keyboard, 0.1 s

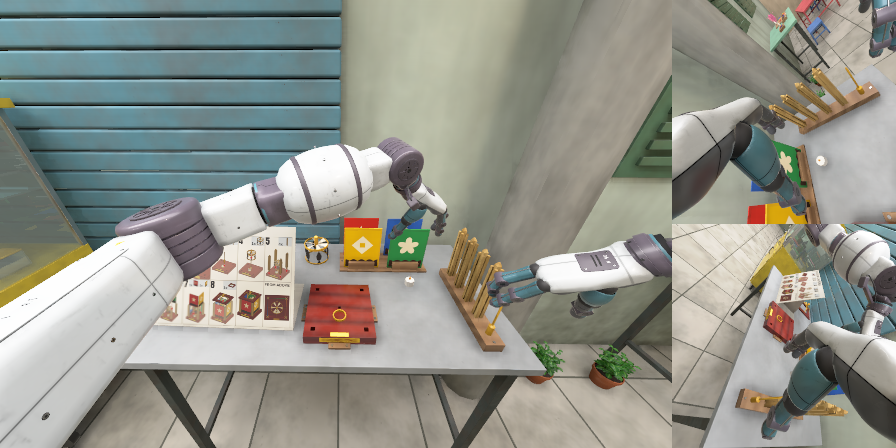R 407 360 323, 9 94 33, -96 -1 28, 119, tips 21 -14 152, 33 129 154, 9 130 155. L 232 330 562, -8 95 29, -97 0 -25, 119, tips 21 14 152, 34 -129 154, 9 -130 154. Base. Head 0 29. Camera 587, 0 48 88, 100 0 0

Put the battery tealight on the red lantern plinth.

R> d1 f7 w3 x4 thumb 0 3 0 index 0 -5 0 middle 0 -4 0 L> d2 f7 w2 x4 thumb 0 -3 0 index 0 5 1 middle 0 4 0
